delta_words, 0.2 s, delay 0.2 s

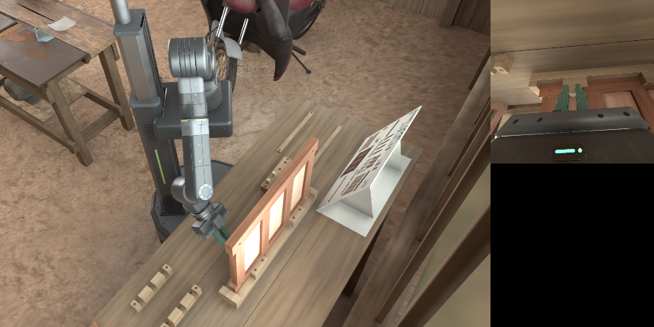R -76 1189 661, 48 81 -32, 56 -1 83, 12. Base. Camera 2072, -1 77 63, 100 1 0

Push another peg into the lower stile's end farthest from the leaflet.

R left 24 down 44 near 60 tipnear 5 cw 1 tipright 7 close 12 B500500500
